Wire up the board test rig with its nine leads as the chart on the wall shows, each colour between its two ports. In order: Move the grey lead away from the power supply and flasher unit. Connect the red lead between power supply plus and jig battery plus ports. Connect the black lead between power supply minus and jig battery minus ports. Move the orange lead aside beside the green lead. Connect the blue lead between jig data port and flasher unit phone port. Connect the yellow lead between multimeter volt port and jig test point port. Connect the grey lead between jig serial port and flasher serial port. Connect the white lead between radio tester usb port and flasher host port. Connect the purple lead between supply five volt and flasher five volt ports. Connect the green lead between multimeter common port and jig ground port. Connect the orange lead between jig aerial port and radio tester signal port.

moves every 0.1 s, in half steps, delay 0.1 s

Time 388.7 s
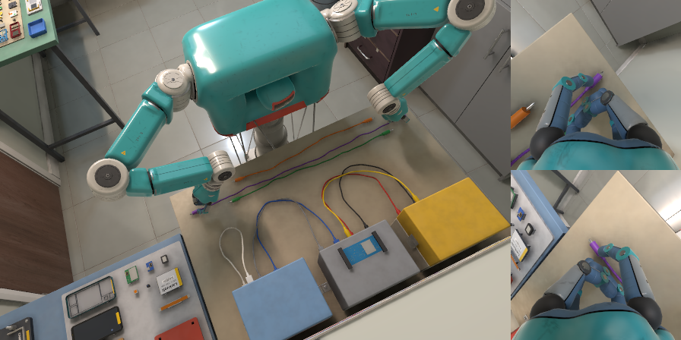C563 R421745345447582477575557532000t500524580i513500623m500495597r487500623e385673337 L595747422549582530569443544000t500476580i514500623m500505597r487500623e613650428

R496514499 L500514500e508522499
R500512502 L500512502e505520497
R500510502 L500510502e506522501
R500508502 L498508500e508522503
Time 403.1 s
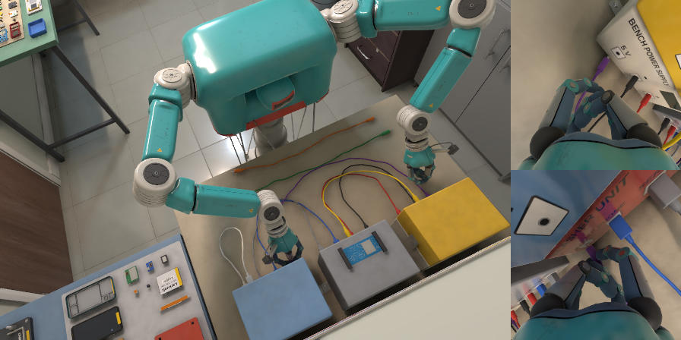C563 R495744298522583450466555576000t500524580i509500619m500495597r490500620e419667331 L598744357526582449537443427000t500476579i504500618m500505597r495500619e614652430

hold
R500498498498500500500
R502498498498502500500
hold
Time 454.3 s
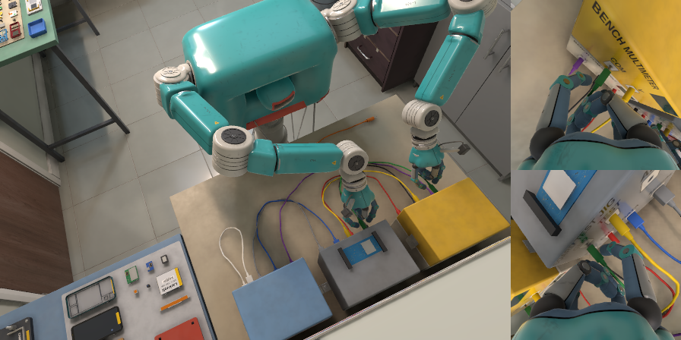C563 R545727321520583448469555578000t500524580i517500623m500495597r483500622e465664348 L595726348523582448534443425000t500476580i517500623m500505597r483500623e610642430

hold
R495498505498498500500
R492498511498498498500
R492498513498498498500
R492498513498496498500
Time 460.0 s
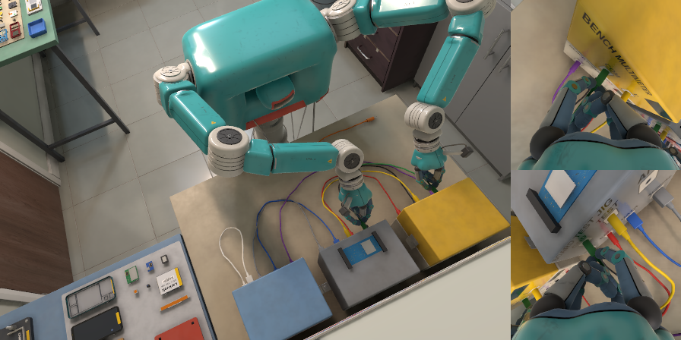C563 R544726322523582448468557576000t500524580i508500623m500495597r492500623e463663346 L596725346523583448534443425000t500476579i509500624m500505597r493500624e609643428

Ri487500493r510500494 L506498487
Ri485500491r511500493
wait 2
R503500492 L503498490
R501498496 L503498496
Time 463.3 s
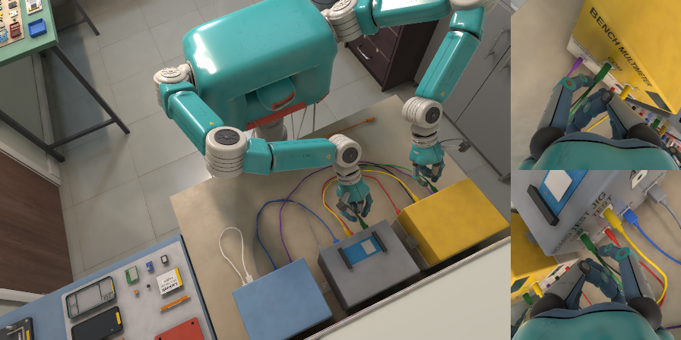C563 R542724326523582447468557575000t500524580i514500624m500495597r486500623e461660346 L594723350523582448534443425000t500476580i513500623m500505597r486500623e611641432

R462464561500518500500e497462510 L472468563500484500500
R461478541500530500500e504478511 L477484547502472500500
R464488527500536500500e508486511 L480492535500466500500
R466492525500536500500e510490512 L484494528500466498500
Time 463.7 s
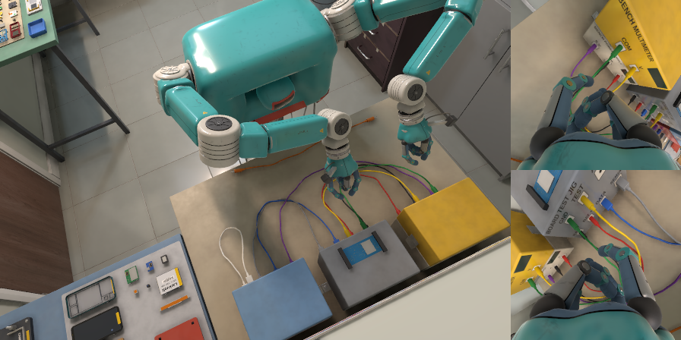C563 R534716339515582444479558579000t500524580i514500624m500495597r486500623e460652348 L588717363529582451543443430000t500476580i513500623m500505597r486500623e611637439

R466490525500536500500e509492509 L484496528500466500500
R466490523500536500500e509492509 L484496528500468500500
R466492523500534502500 L484496528500468500500
R464494525502534502500 L484496528500466500500
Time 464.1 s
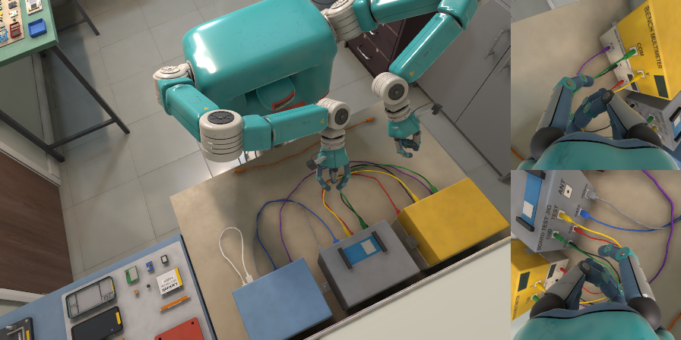C563 R526715344500582442502558582000t500524580i514500624m500495597r486500623e462649350 L585716370541582460559442444000t500476579i513500623m500505597r486500623e608635433

R462494527502536500500 L483498530500466500500e475486468
R457498528500536500500 L481500534500466500500
R455502530500536500500 L480502535502466500500
R453504531500536500500 L480504537502466500500
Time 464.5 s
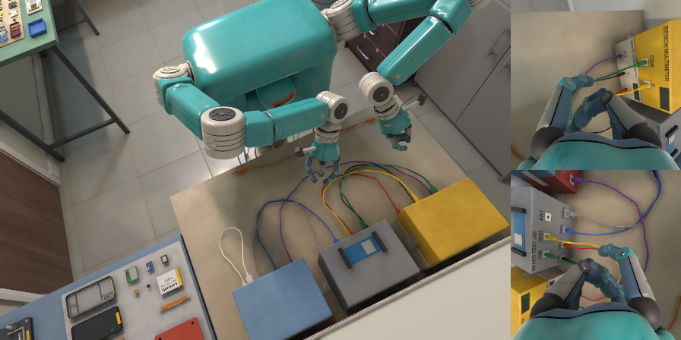C563 R517714350484582445523557579000t500524579i514500624m500495597r486500623e463648351 L581716377550582472572442461000t500476580i513500623m500505597r486500623e603632427

R451504531500536500500e496490501 L480506537500466500500
R449504531500534502500e499476510 L480506539500466500500
R451504531500534502500e497480508 L480504539500468500500
R452504533502536500500e492492499 L480504537500468500500
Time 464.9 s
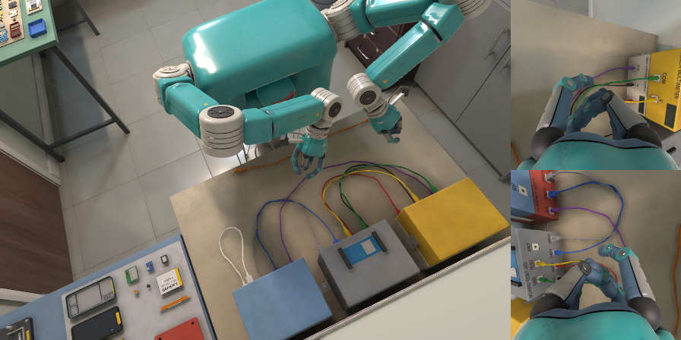C563 R507716356472582450541557571000t500524580i514500624m500495597r486500623e462646351 L577717384555582484579442478000t500476580i513500623m500505597r486500623e598631421

R449506531502536500500 L480506537500466500500
R449504529500536500500 L480504537500466500500
R451504531500536500500 L480504539500466500500
R451504531500536500500 L480506539500466502500
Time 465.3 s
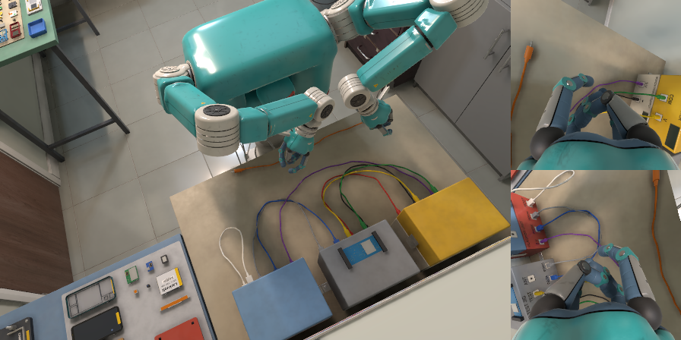C563 R494718364458582461561557555000t500524580i514500624m500495597r486500623e460645350 L572719393558582501582442502000t500476580i513500623m500505597r486500623e594632416

R451506531500534500500 L480506537500468502500
R449508531502534500500 L482508538500468500500e488500486
R447524532502534500500 L480520541500468500500
R444544536500530500500e490516486 L477538545500468500500
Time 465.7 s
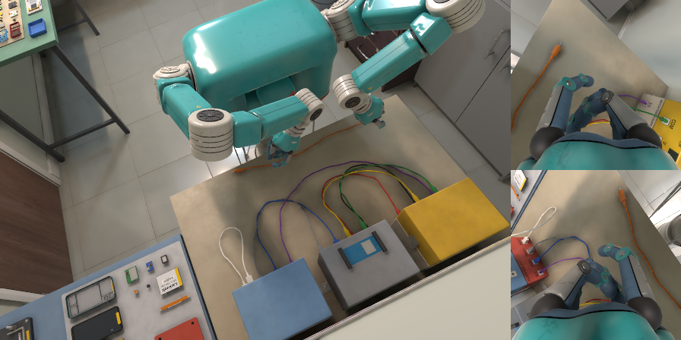C563 R483719370449582474573557537000t500524580i514500624m500495597r486500623e456645347 L568721402555582515579443522000t500476580i513500623m500505597r486500623e592632413

R444564536500524500500e500530488 L479560545502474500500
R449572533502520500500e495554477 L482574542500480500500
R455566528502516500500e497558479 L482570536500484502500
R464554523500512500500e502544488 L485556530500486502500
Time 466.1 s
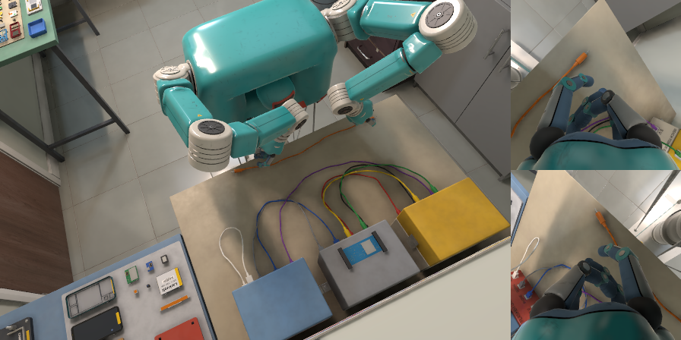C563 R471733378445582485579557522000t500524580i514500624m500495597r486500623e455653344 L563734412551582526572442538000t500476579i513500623m500505597r486500623e589641403

R475538520500510500500 L489542523500490500500
R484524514 L492526515500494500500
R489512506500502498500 L495512509
L499502504
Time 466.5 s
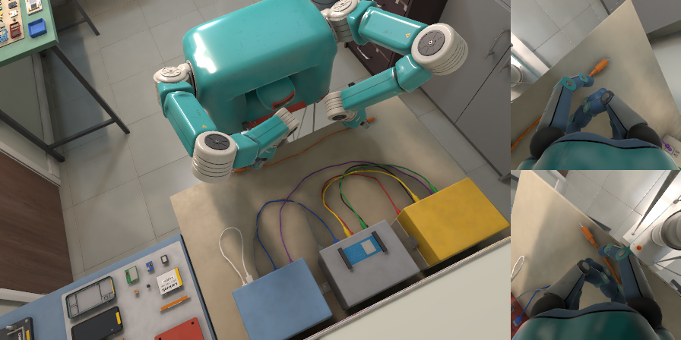C563 R465743382443582489580558516000t500524579i514500624m500495597r486500623e455660342 L561744417549582531569442543000t500476580i513500623m500505597r486500623e587650397

hold
hold
R488500496500502502500 L509500507500502500500
R477502492 L516502513500504500500
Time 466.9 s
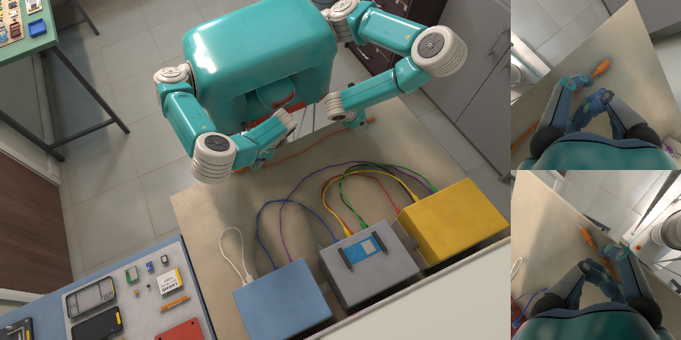C563 R464743382444582489581557516000t500524580i514500624m500495597r486500623e455661342 L561744417549582531569443543000t500476580i513500623m500505597r486500623e587651397

R475502494500502500500 L518502515500506500500e488480500
R476500496 L516502515500506500500e461458492
R477500494500502500500 L504506517502508502500e397432474
R477502494 L506508517504506503500e312410470
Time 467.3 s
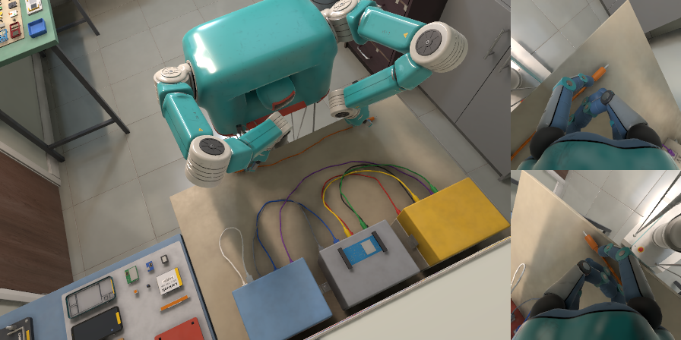C563 R459744380444582490581557514000t500524580i514500624m500495597r486500623e451661340 L564746420550582529571443541000t500476580i513500623m500505597r486500623e584646397

R476506496 L521500505498502498500e312426486
R482512497 L520504499e418480496
R492514499500502500500 L513514506e500516490
R498516500 L505516505e518524489
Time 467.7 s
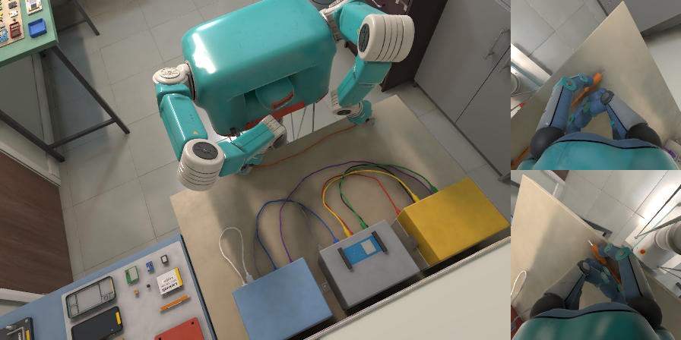C563 R454746379443582490581557514000t500524580i514500624m500495597r486500623e448661338 L567747422551582527572442539000t500476580i513500623m500505597r486500623e553633393

R498514500 L498512502e509520491
R497512504 L497510504498500500500e505518493
R502508502 L500510502e503516492
R502506500 L500508500e503514492
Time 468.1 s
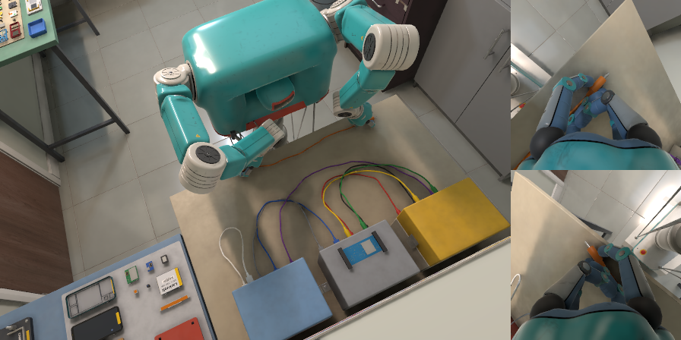C563 R454750379443582491581557513000t500524580i514500624m500495597r486500623e448664338 L568751423550582527572443539000t500476579i513500623m500505597r486500623e556638391

R500506502 L498508500i501500501
Ri500500499
Li502500502r500500501
Rr501500500
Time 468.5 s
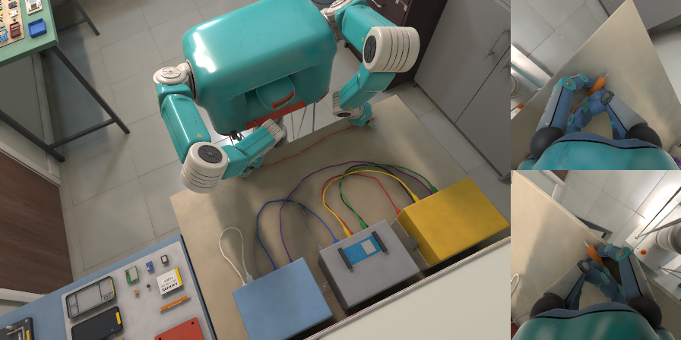C563 R454750379443582490581558513000t500524579i513500623m500495597r486500623e449665338 L568751423551582527572442539000t500476580i513500622m500505597r487500623e556639390

Rr501500501 Li503500503r500500502
Ri499500501 Li487500495r512500495
Li485500491r515500491
L500510500
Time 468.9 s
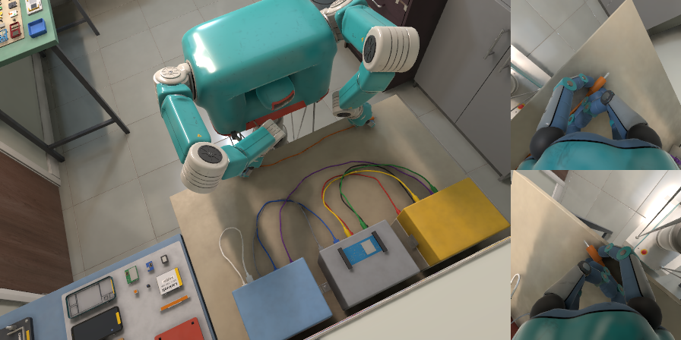C563 R454750379443582490581558513000t500524580i514500623m500495597r487500623e449665338 L568751423551582527572442539000t500476580i512500623m500505597r487500623e556638390

Li489500493r510500493
Ri501500500r499500500 Li490500495r509500495
Li491500496r509500496
Lr508500496
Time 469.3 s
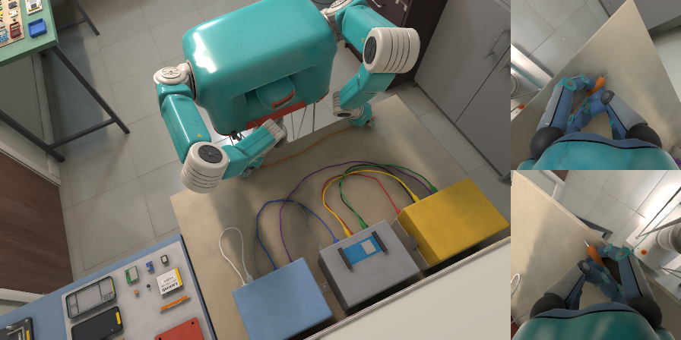C563 R454750379443582490581558513000t500524580i513500623m500495597r487500623e449665338 L568751423551582527572442539000t500476580i510500621m500505597r490500621e556639390

Ri502500500 Li492499497r508499497
Ri502500501r500500501 Li492499497r507499497
Ri503500502 Li493499497r507499497
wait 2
Ri500500501 Li486500491r515500491
Ri501500501 Li485500491
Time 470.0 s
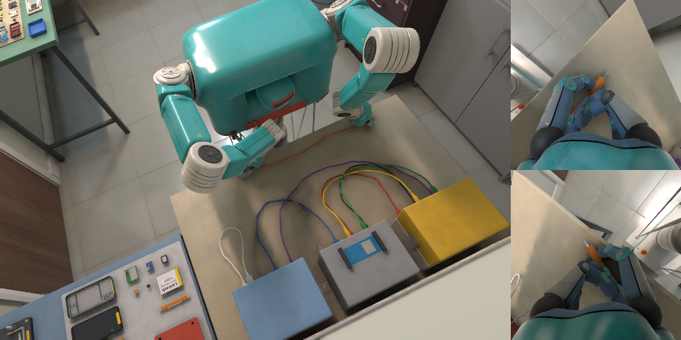C563 R454750379443582490581558513000t500524580i513500623m500495597r487500623e449665338 L568751423551582527572442539000t500476580i510500621m500505597r490500621e556639390

hold
Ri502500501 Lr514500491
hold
Ri503500501r501500501
Li486500492
hold
Ri500500501r499500500
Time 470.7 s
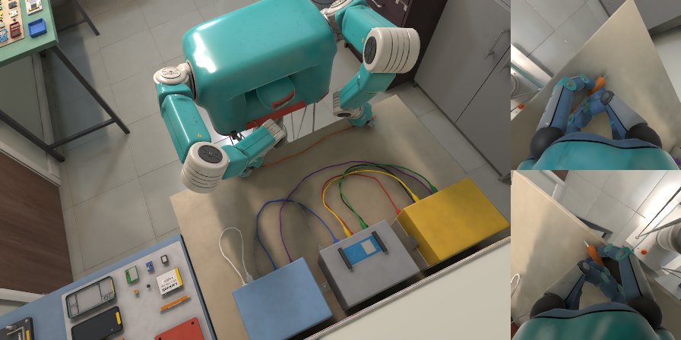C563 R454750379443582490581558513000t500524580i513500623m500495597r487500623e449665338 L568751423551582527572442539000t500476580i510500620m500505597r491500620e556639390

hold
Rr498500500
hold
Ri492500498r508500499
Ri485500491r515500492
hold
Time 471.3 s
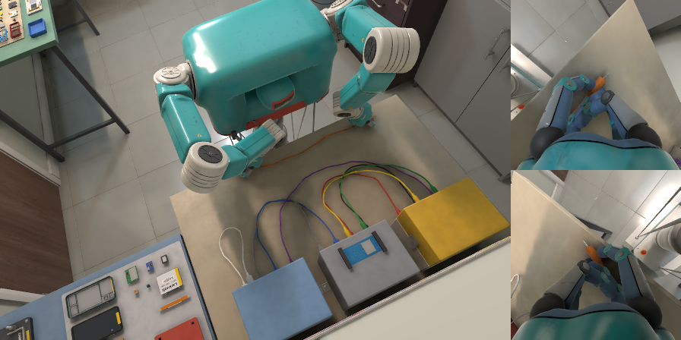C563 R454750379443582491581558513000t500524580i512500623m500495597r486500623e449665338 L568751423551582527572442539000t500476580i510500620m500505597r491500620e556639390

Ri489500493r511500493
Rr509501495
Rr508501496
Ri490500495r508501496
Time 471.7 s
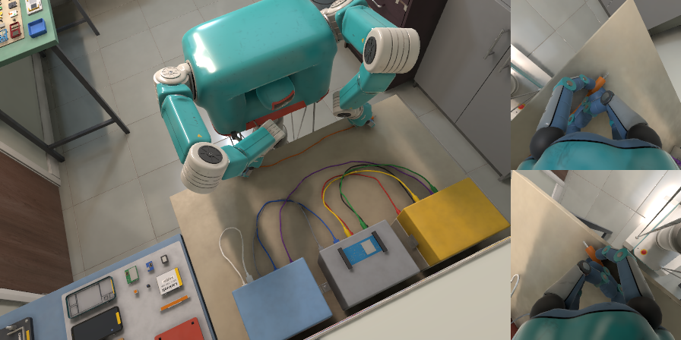C563 R454750379443582490581558513000t500524580i508500621m500495597r489500621e449665338 L568751423551582527572442539000t500476580i510500620m500505597r491500620e556639390

Rr508501497
Ri491500495r507501497
Rr507501497
Rr506502497
Ri491501495r506502497
Ri491501495r505502498
Ri490500495r508500499
Ri485500490r515500491
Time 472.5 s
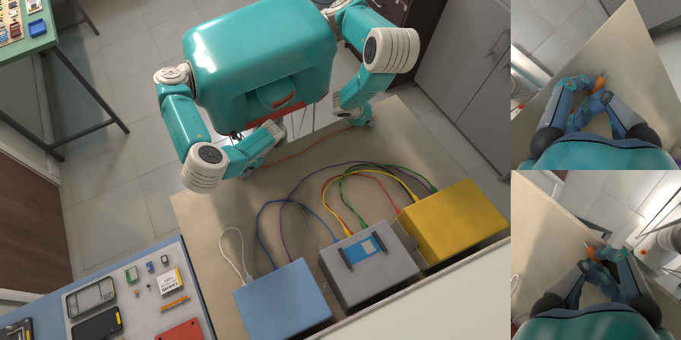C563 R454750379443582490581558513000t500524579i508500621m500495597r488500621e449665338 L568751423551582527572442539000t500476580i510500620m500505597r491500620e556639390

hold
hold
Ri486500491
Rr514500492
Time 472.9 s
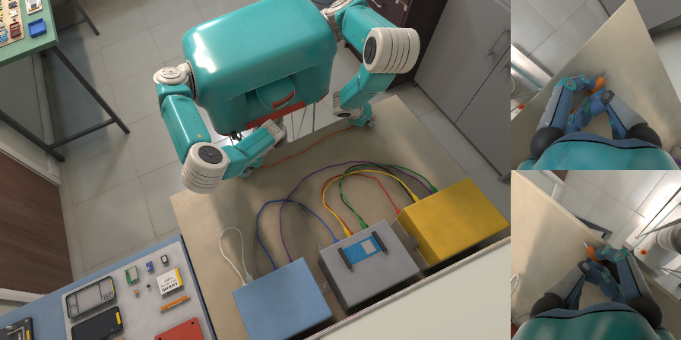C563 R454750379443582490581558513000t500524580i508500621m500495597r488500621e449665338 L568751423551582527572442539000t500476580i510500620m500505597r491500620e556639390

hold
hold
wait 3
Le512508498
Le530512501
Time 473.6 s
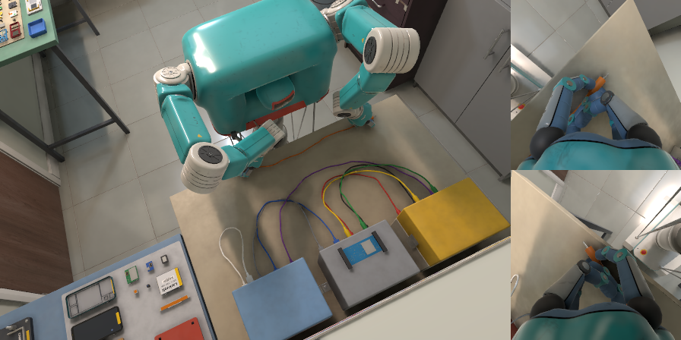C563 R454750379443582490581558513000t500524579i508500621m500495597r488500621e449665338 L568751423551582527572442539000t500476580i510500620m500505597r491500620e556639390

Le544516501
R500500500 L498502498e542514502
R500492500 L498494498e525502506
R502484500 L498486498e497484508
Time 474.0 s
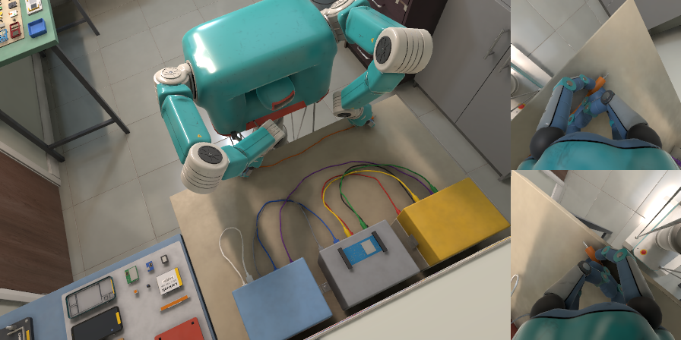C563 R454750379443582491581558513000t500524580i508500621m500495597r489500621e449665338 L568751423551582527572443539000t500476580i510500620m500505597r491500620e564641391

R502476500 L496476497502500500500e446464508
R502476502 L494476497e424458507
R500484502 L496484497i486500491e451476505
Le486494502
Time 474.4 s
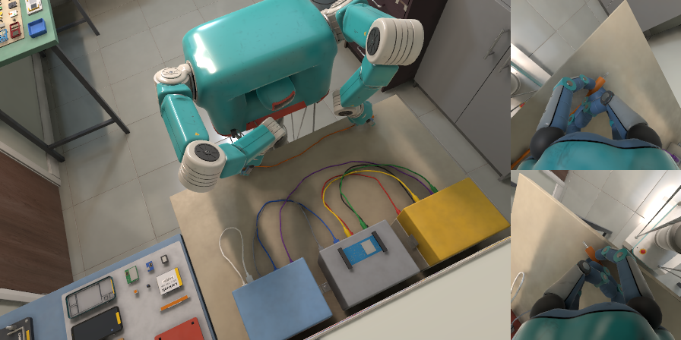C563 R454746379443582491581557513000t500524580i508500621m500495597r488500621e448662338 L568748422550582528572443539000t500476580i510500620m500505597r491500620e555634393

hold
R500498502
hold
hold
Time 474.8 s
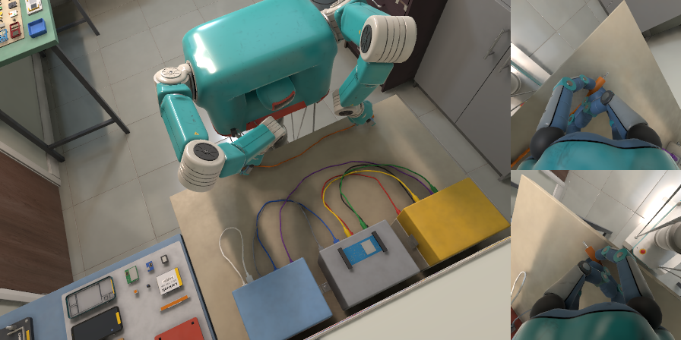C563 R455746379443582491581557513000t500524580i508500621m500495597r488500621e447661338 L568747422550582528572443539000t500476580i510500620m500505597r491500620e553633393

R502480488500492500500 L502480488498504498500
R504460472500484500500 L499460469498510500500
R508452463498476500500 L487452455500518500500e527458532
R511452455498468500500 L478452446500524500500e540470530
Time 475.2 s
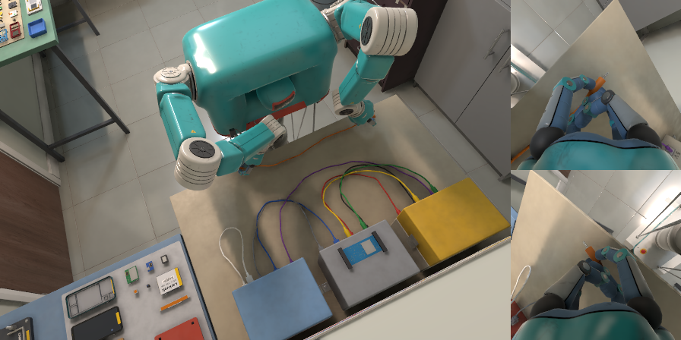C563 R455742376444582488580557518000t500524580i508500621m500495597r488500621e446658338 L568743418551582525574443536000t500476579i510500620m500505597r491500620e554628396

R511456451500464500500 L474456442500526500500e520474525
R509458451500464500500 L471456441500526500500
R509460453498464500500 L466458444500526498500
R513462455498464502500 L466460444500528500500
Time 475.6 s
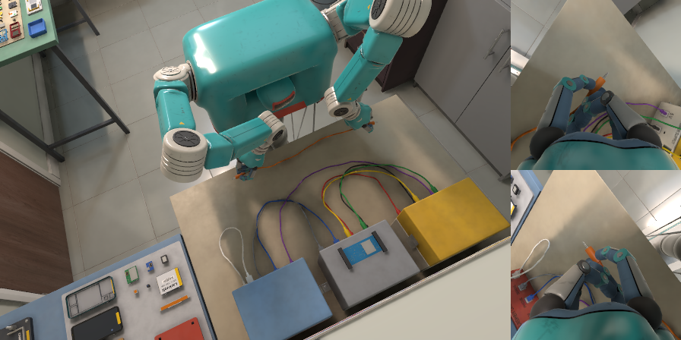C563 R458733366448582476574557536000t500524579i508500621m500495597r488500621e440649339 L563735407555582516579443524000t500476580i510500620m500505597r491500620e558622402

R514468460500466502500 L464466446500528500500
R514474464500466500500 L457472447500528500500
R513476466498464500500 L453474448500530500500
R513478468498464500500 L453474448498530500500e471492504
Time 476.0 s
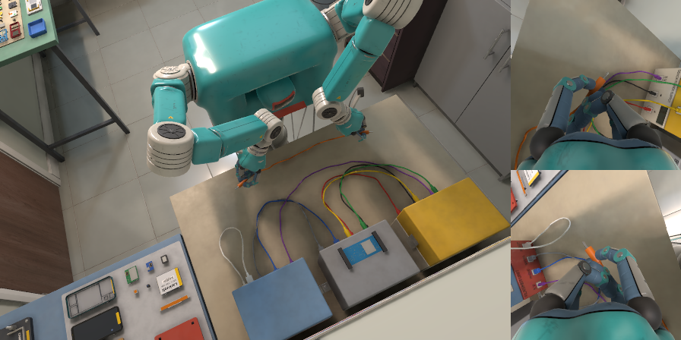C563 R461725355458582461560557556000t500524580i508500621m500495597r488500621e435643339 L554726392557582503582443504000t500476580i510500620m500505597r491500620e554618405

R515478468500464500500 L453476448498530500500e471494502
R513478468500464500500 L453476448500530500500e478498499
R513478468498466500500 L455476449500530500500e482500499
R515478468498466500500 L455476449500530500500e484500500
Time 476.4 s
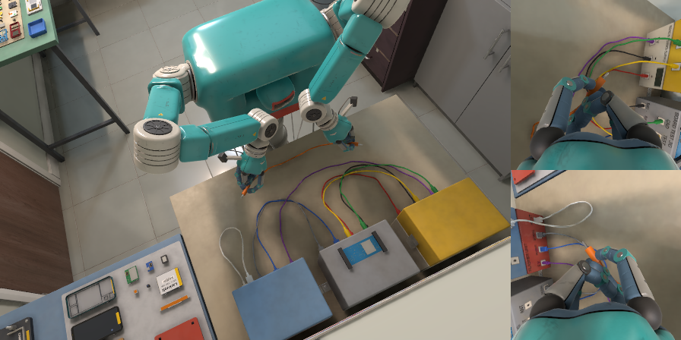C563 R464721348470582451542557570000t500524580i508500621m500495597r488500621e429640340 L544721380557582490580442485000t500476580i510500620m500505597r491500620e549617405

R515482468500464500500 L453478448500530500500e484504496
R514484464500464500500 L454482444500532500500e485506494
R516490462500466500500 L456494443500532500500
R518498460500466500500 L461502439500534500500
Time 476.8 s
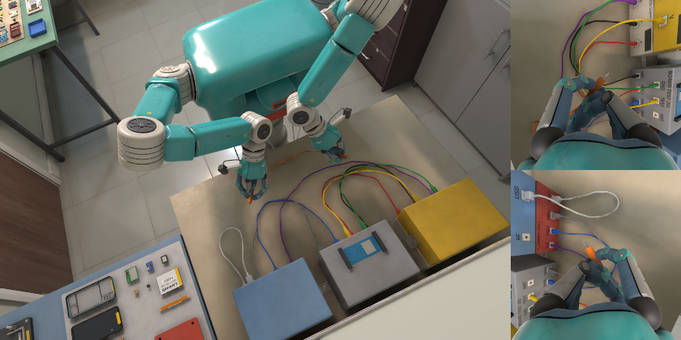C563 R468717340484582445521557579000t500524580i508500621m500495597r488500621e421638340 L534717367553582477575442467000t500476580i510500620m500505597r491500620e545618404

R520502459498466500500 L463506440500536500500
R518504458498466500500 L461508437498536502500
R518504458500466500500 L461510437498536502500e489524480
R520504459500464500500 L461510437500536500500e489524480
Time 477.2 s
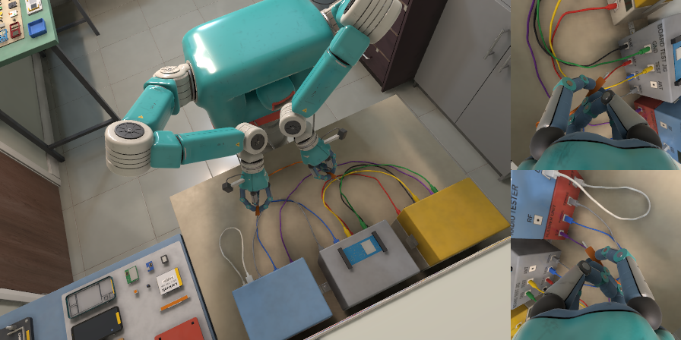C563 R473718330499582442500558582000t500524580i508500621m500495597r488500621e414640339 L525718353545582464563443448000t500476579i510500620m500505597r491500620e544623400

R520504459500464500500 L461508437500534500500e493526481
R521504455500466500500 L465510434500534500500
R525510441500472500500 L481516424500528502500
R529514432502476500500 L499520415500520502500e530562462
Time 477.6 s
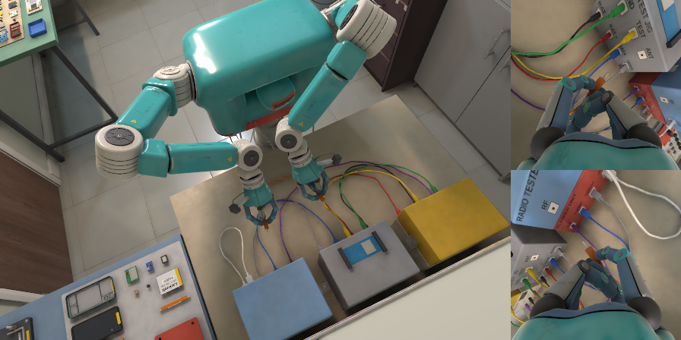C563 R478719320515582445478557579000t500524579i508500621m500495597r488500621e407643338 L517721338533582453547443433000t500476580i510500620m500505597r491500620e542629395

R526514433502482500500 L512522421502514502500
R523512445502488500500 L516520438502508502500
R516508462 L511512455500504500500
R510504475500496500500 L508506473500502500500
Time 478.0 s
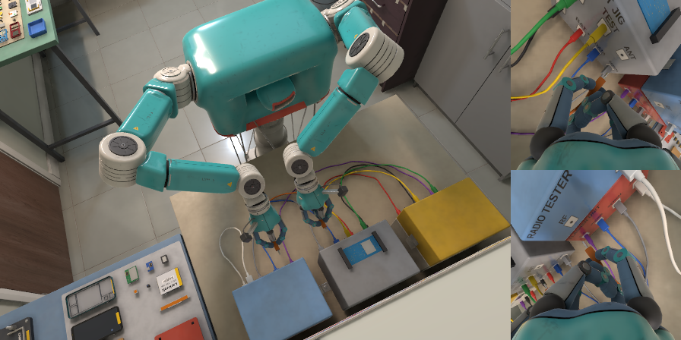C563 R484723305522583449467556576000t500524580i508500621m500495597r488500621e408647336 L519726321527583451540444427000t500476580i510500620m500505597r491500620e547641388

R504500486 L506502487
hold
hold
hold
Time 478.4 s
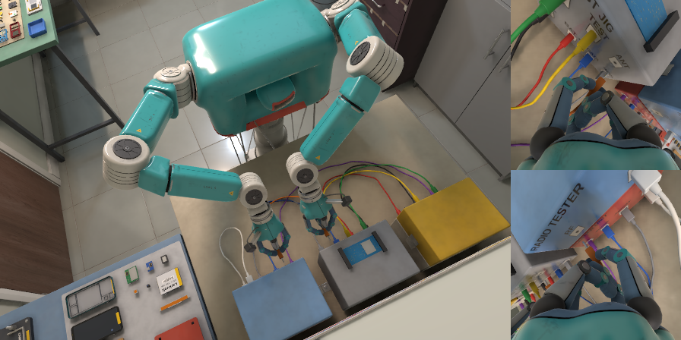C563 R486724302523583449466556576000t500524580i508500621m500495597r488500621e409649336 L520728316526583451539445427000t500476580i510500620m500505597r491500620e548645387

hold
hold
R503498496 L501496496
R503498492502502500500 L503496492
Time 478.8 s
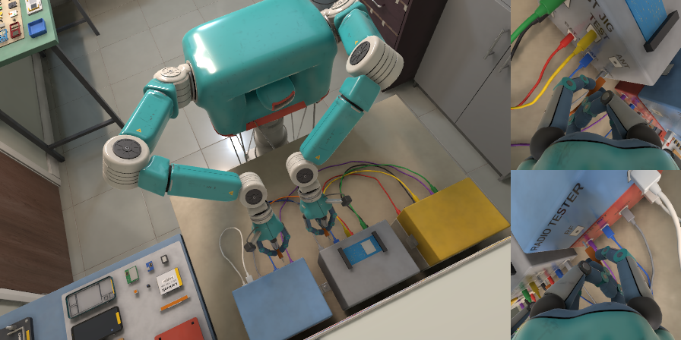C563 R486724302523583449466556576000t500524580i508500621m500495597r488500621e409649336 L520728316526583451539444427000t500476580i510500620m500505597r491500620e548645387

R505498491 L505498491500502500500
R505498491502502500500 L507498491
R503498492502502500500 L507496491
R503496490 L505496491
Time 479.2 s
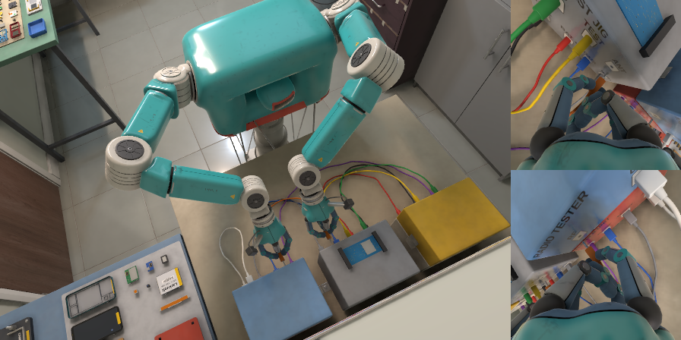C563 R487724299522584450466555577000t500524580i508500621m500495597r488500621e410649335 L521728314526583451539444426000t500476579i510500620m500505597r491500620e549646386

R503496492500502500500 L503498492
R501498494 L501498494
R501498496 L501496496
R500496498 L500496498
